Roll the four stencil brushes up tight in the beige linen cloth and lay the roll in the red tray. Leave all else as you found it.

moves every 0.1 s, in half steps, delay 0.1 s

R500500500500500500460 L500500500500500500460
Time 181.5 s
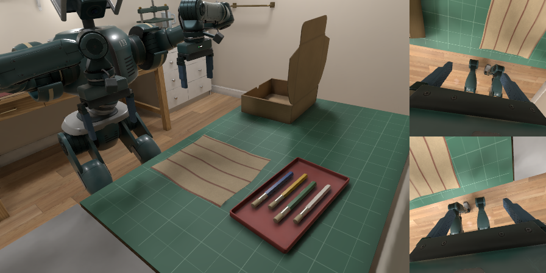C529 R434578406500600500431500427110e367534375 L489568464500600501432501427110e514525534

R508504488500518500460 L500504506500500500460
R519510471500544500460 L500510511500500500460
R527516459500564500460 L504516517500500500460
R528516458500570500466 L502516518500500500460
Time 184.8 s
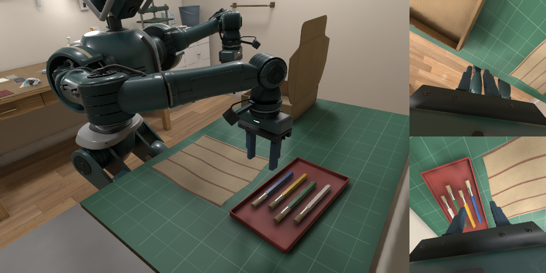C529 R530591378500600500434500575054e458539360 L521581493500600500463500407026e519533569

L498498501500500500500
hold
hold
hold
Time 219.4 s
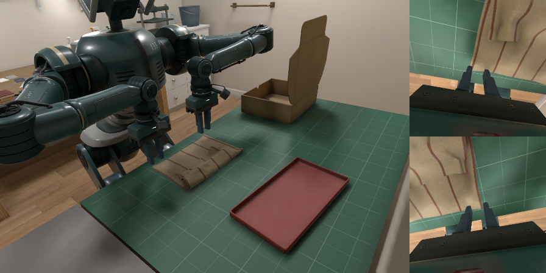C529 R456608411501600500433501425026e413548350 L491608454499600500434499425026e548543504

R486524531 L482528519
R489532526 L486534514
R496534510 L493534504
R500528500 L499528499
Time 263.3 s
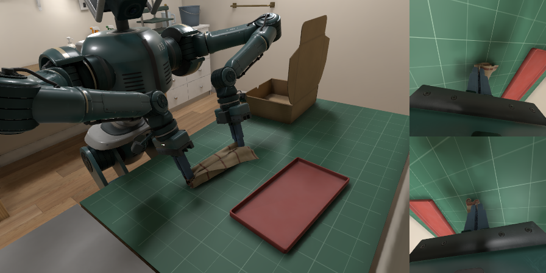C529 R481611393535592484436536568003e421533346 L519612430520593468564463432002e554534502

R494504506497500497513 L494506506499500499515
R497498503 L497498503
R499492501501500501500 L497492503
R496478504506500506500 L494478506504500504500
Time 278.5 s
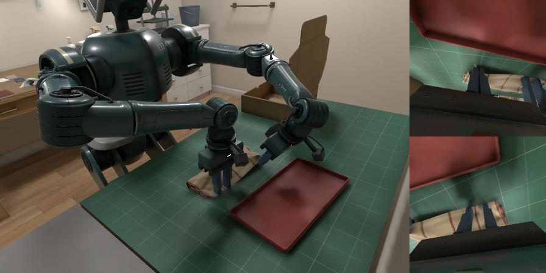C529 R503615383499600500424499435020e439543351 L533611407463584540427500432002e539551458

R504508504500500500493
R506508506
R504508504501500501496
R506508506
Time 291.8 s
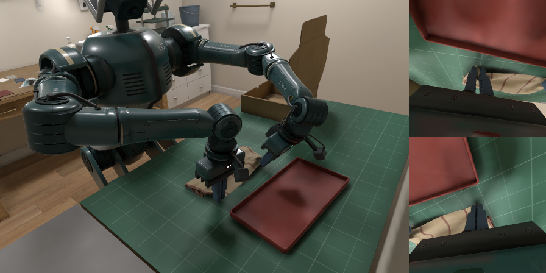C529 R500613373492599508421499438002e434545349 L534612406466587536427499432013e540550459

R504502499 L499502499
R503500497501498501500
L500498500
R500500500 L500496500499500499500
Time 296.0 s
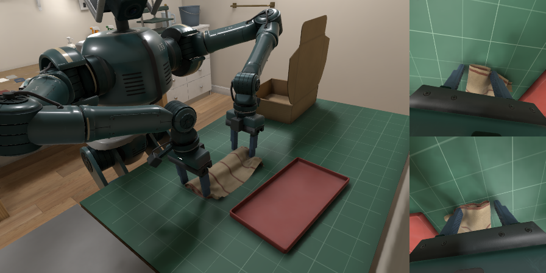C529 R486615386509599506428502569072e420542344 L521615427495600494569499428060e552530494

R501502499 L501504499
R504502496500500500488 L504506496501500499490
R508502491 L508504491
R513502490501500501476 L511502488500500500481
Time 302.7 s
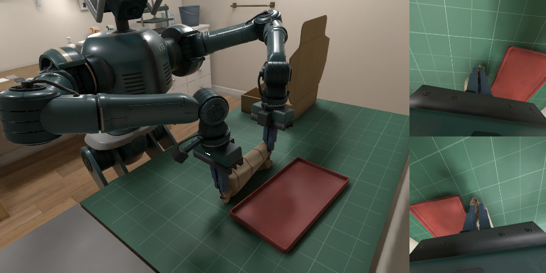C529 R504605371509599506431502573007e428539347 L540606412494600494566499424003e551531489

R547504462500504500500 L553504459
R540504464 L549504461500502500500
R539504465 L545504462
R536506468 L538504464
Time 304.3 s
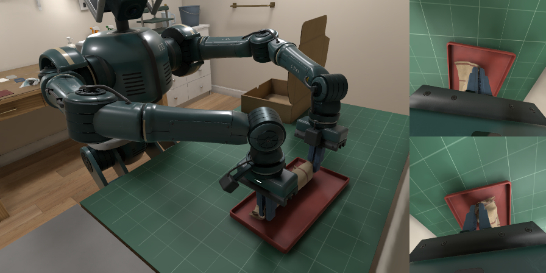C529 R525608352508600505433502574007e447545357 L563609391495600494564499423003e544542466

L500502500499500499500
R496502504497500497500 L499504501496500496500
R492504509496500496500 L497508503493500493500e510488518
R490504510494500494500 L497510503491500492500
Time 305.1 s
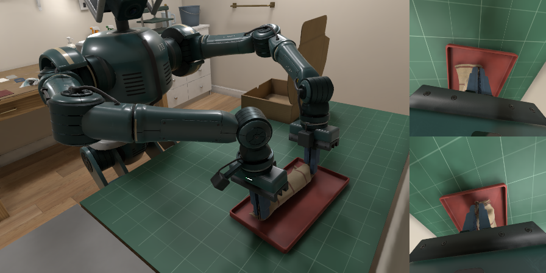C529 R523610354514599500433509574007e442544354 L562612392503599486564487424003e547539472

R493512504490500490500 L496506504487500488500
R494510506488500489500 L496504504487500488500
R494508506488500489500 L496500504487500490500
L497502503491500494500
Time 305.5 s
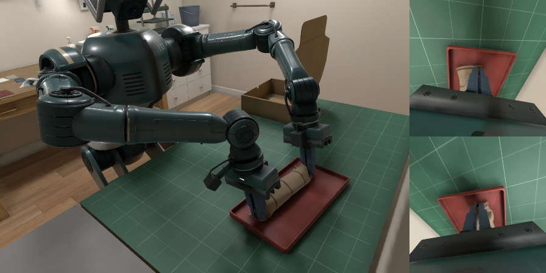C529 R522612356521597492434520572007e438543351 L561613393512596477562474426003e549537478

R499504501
hold
hold
hold
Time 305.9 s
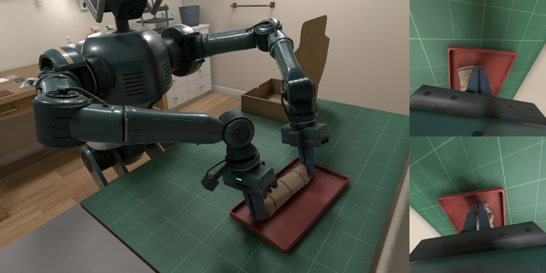C529 R522612356523597490434522572007e437543351 L561613393514596474561471427003e550536480

L497500503
R499500501500500500507 L494500506501500499511
R499498501 L496498504
R499496499500500500514 L499494501500500500516
R499494499 L501494501
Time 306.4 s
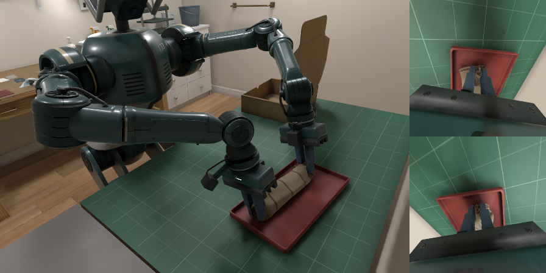C529 R521612356523597490434522572014e437543351 L560613394514596475561471426014e550536480

R497494497500500500509 L503492503500500500508
R496492496 L503492503
R496488496 L504488504
R494474494 L506474506
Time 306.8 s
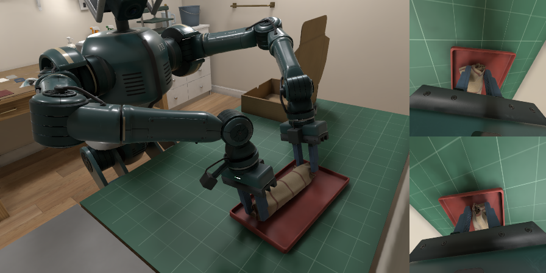C529 R521611355522597490434522572031e436542350 L561611395514596474561471426031e550535481

R494458494 L507458507
R491448494 L503450508
R486448500 L500448511
R476446510501500501500e479466496 L485448521504500504500e498468520
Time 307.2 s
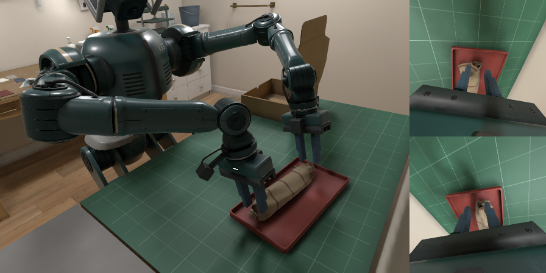C529 R519603354523597490435522572031e434539350 L562604396514596474561471427031e550532483

R462446522506500506500 L471446533509500508500e496464524
R445444536509500508500 L453444546512500511500e496464530
R433442549510500510500 L440444556514500514500e496466535
R427440555510500510500 L433442563516500515500e495466537
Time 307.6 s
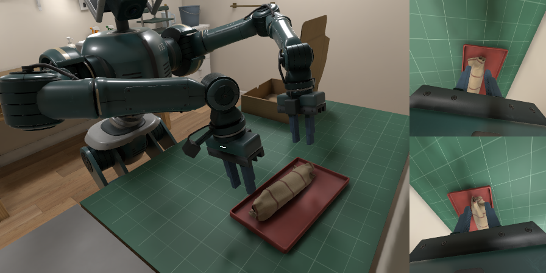C529 R512592359520598494434518573031e428532348 L556593402510597479563478425031e549525489

R432444554509500511500 L435446562516500515500
R457466533506500508500 L458466538512500511500
R482488513 L483488514
hold
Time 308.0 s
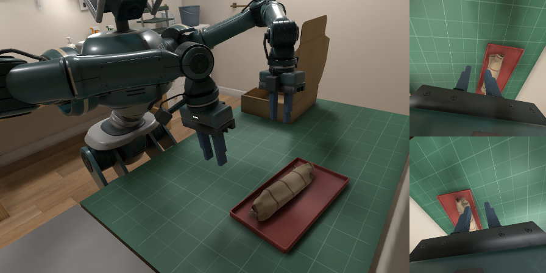C529 R499581369514599499433510574031e420527347 L544582414501599488564491424031e548519495

hold
hold
hold
hold
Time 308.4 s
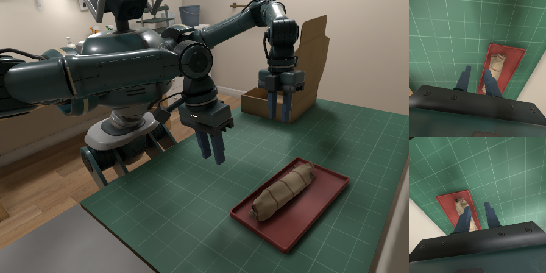C529 R499581369514599500433509574031e420527347 L544582414500599489564492424031e548519495

hold
hold
hold
hold
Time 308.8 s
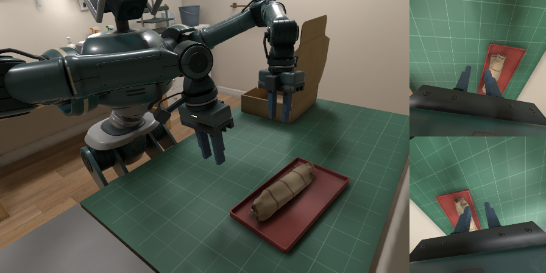C529 R499581369513599500433509574031e420527347 L544582414500599489564492424031e548519495

hold
hold
hold
hold
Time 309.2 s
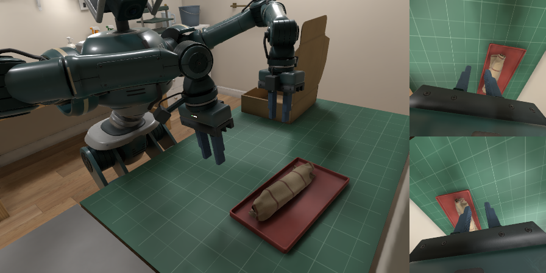C529 R499581369513599500433509574031e420527347 L544582414500599489564492424031e548519495

done
